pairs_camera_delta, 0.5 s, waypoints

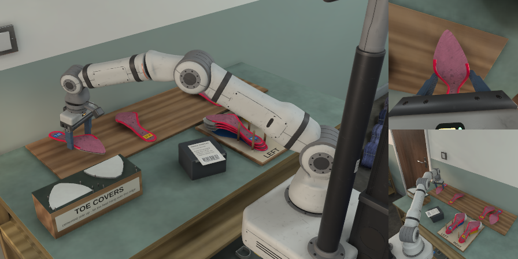R -373 29 1424, -11 79 60, -46 50 -74, 76. Base. Camera 833, 1 -86 -51

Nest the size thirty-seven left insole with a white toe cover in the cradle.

position x=+0 y=-13 z=-9 grip=-1 | base forward=+0 left=+0 turn_left=+0.0
